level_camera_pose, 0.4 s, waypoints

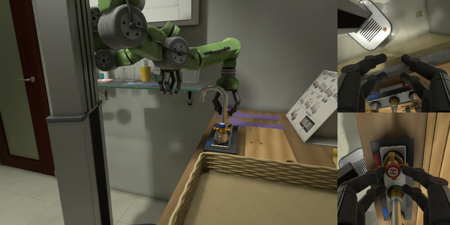R 244 230 880, 0 100 0, 93 0 -36, 28, tips 18 -22 147, 18 22 147, -18 22 147, -18 -22 147. L 5 154 967, 0 100 0, 64 0 77, 24, tips 18 20 147, 18 -20 147, -18 -20 147, -18 20 147. Base. Camera 345, 0 26 97, 100 1 0
R561558470500600500593500464028t500500500i500500500m500500500r500500500 L501538492500600500564500577024t500500500i500500500m500500500r500500500 B500500500

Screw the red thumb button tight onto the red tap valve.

R559557472500600500565500424008t500503499i500496499m500491500r500509500 Lt500500501
